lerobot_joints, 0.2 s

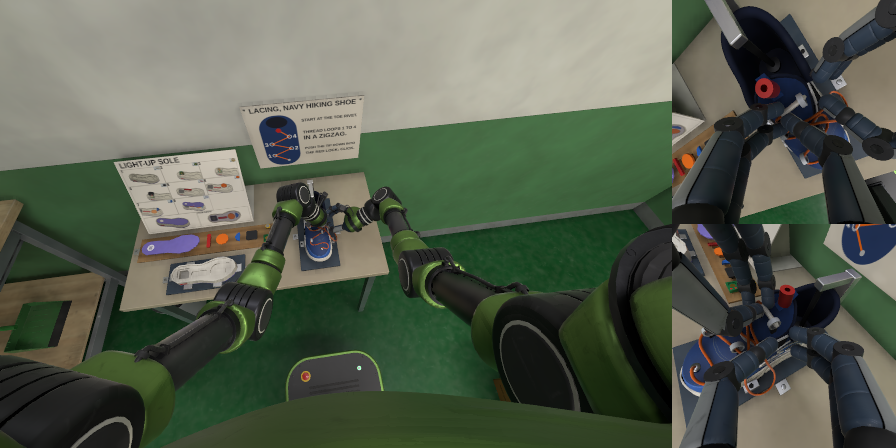R joints 2 26 41 53 -88 -16, 630 -58 127, 50 68 -54, 86 -44 25, 12, tips 0 -15 146, 12 14 146, -12 14 146. L joints -20 23 62 27 -79 61, 624 2 134, 41 5 -91, -56 -77 -29, 0, tips 0 5 145, 12 -8 147, -12 -1 146. Torso joints 834. Base. Head -8 60. Camera 101 -9 1003, 49 -7 -87, -14 -99 0
{"right_j1.pos": 2.2, "right_j2.pos": 25.6, "right_j3.pos": 41.5, "right_j4.pos": 52.5, "right_j5.pos": -87.8, "right_j6.pos": -15.6, "right_grip.pos": 10, "right_thumb_x.pos": 0.0, "right_thumb_y.pos": -15.4, "right_thumb_z.pos": 145.5, "right_index_x.pos": 11.5, "right_index_y.pos": 14.2, "right_index_z.pos": 146.4, "right_middle_x.pos": -11.5, "right_middle_y.pos": 14.0, "right_middle_z.pos": 146.2, "left_j1.pos": -19.7, "left_j2.pos": 23.0, "left_j3.pos": 62.2, "left_j4.pos": 27.2, "left_j5.pos": -79.2, "left_j6.pos": 60.9, "left_grip.pos": 0, "left_thumb_x.pos": 0.0, "left_thumb_y.pos": 5.1, "left_thumb_z.pos": 145.0, "left_index_x.pos": 11.5, "left_index_y.pos": -8.4, "left_index_z.pos": 147.5, "left_middle_x.pos": -11.5, "left_middle_y.pos": -1.3, "left_middle_z.pos": 145.9, "t1.pos": 834.3, "forward.pos": 0.0, "left.pos": 0.0, "turn_left.pos": 0.0, "pan.pos": -7.9, "tilt.pos": 60.0}

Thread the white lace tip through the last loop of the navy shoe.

{"right_j1.pos": 1.6, "right_j2.pos": 26.1, "right_j3.pos": 40.3, "right_j4.pos": 52.8, "right_j5.pos": -87.0, "right_j6.pos": -15.9, "right_grip.pos": 10, "right_thumb_x.pos": 0.0, "right_thumb_y.pos": -16.1, "right_thumb_z.pos": 145.5, "right_index_x.pos": 11.5, "right_index_y.pos": 13.9, "right_index_z.pos": 146.4, "right_middle_x.pos": -11.5, "right_middle_y.pos": 14.1, "right_middle_z.pos": 146.2, "left_j1.pos": -19.8, "left_j2.pos": 23.3, "left_j3.pos": 61.0, "left_j4.pos": 28.7, "left_j5.pos": -77.9, "left_j6.pos": 60.2, "left_grip.pos": 0, "left_thumb_x.pos": 0.0, "left_thumb_y.pos": -5.9, "left_thumb_z.pos": 139.6, "left_index_x.pos": 11.5, "left_index_y.pos": 4.9, "left_index_z.pos": 141.8, "left_middle_x.pos": -11.5, "left_middle_y.pos": 6.2, "left_middle_z.pos": 142.3, "t1.pos": 834.2, "forward.pos": 0.0, "left.pos": 0.0, "turn_left.pos": 0.0, "pan.pos": -7.8, "tilt.pos": 60.0}
